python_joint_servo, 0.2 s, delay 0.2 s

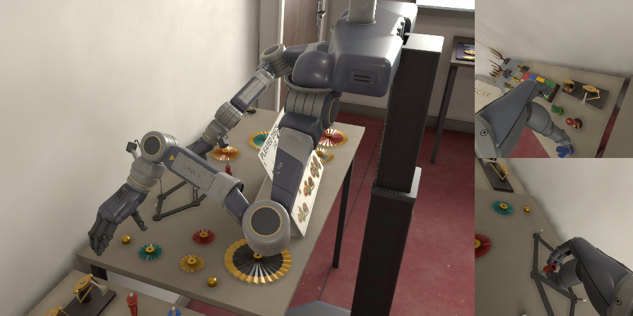R joints 19 69 -110 87 34 -48 63, 489 31 905, 0 0 -100, 86 51 0, 9, tips 15 34 124, 24 58 125, 7 58 126, -10 43 56, -22 42 51. L joints 84 58 -80 102 26 -89 64, 443 480 1020, 0 0 -100, -54 -84 0, 96, tips 15 12 123, 21 -106 124, 4 -106 125, -13 -107 122, -28 -104 102. Torso joints 684. Base. Camera -148 1169 1735, 34 -79 -50, -92 -39 0
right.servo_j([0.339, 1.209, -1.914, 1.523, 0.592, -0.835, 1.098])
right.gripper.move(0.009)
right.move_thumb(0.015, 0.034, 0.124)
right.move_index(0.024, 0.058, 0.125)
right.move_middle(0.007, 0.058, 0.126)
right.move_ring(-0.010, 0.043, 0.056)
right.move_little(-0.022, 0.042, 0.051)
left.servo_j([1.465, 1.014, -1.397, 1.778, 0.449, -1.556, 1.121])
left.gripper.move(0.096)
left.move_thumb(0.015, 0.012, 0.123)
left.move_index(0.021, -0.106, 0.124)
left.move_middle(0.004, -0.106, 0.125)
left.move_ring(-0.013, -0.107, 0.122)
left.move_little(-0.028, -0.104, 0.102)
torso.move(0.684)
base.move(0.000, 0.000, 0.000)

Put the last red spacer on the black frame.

right.servo_j([0.330, 1.202, -1.932, 1.503, 0.578, -0.815, 1.114])
right.gripper.move(0.000)
right.move_thumb(0.016, 0.044, 0.121)
right.move_index(0.023, 0.051, 0.123)
right.move_middle(0.007, 0.054, 0.124)
right.move_ring(-0.010, 0.043, 0.055)
right.move_little(-0.021, 0.042, 0.051)
left.servo_j([1.465, 1.014, -1.397, 1.777, 0.449, -1.556, 1.121])
